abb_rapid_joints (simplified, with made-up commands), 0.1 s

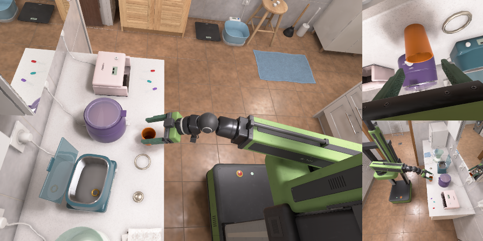R joints -77 11 8 -34 -10, 200 727 97, 11 82 -56, -99 13 0, 86. Torso joints 600. Camera -178 732 901, 47 -16 -87, -4 -99 16
MoveAbsJ [-76.7,10.8,8.3,-34.5,-9.8], v10, fine, tool0;
g_MoveTo 85.8;
Set_torso [600.2];

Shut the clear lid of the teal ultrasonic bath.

MoveAbsJ [-76.7,10.4,8.4,-34.3,-9.9], v200, fine, tool0;
Set_torso [628.1];
